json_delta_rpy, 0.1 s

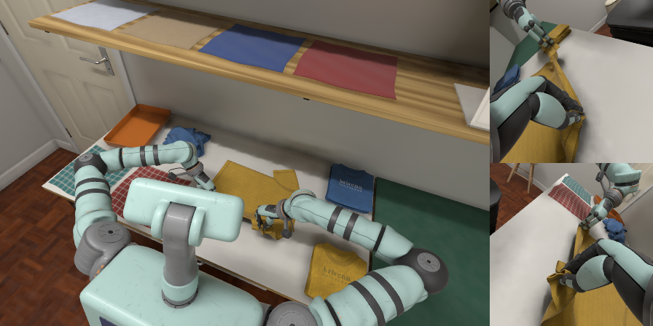R 412 -79 888, -12 2 -99, 25 97 -1, 0, tips 13 32 105, 18 43 106, 4 46 105. L 453 156 848, -15 -1 -99, 2 100 -1, 0, tips 10 -34 103, 18 -42 105, 6 -47 105. Base. Camera -2 -145 1641, 64 22 -74, 38 -92 5

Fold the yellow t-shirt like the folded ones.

{"right": {"position": {"x": 8.6, "y": -0.2, "z": 5.0}, "rotation": {"roll": 0.1, "pitch": 0.6, "yaw": 1.1}, "grip": 0.00}, "left": {"position": {"x": 3.9, "y": -0.6, "z": 2.7}, "rotation": {"roll": 0.2, "pitch": 0.9, "yaw": 0.0}}}
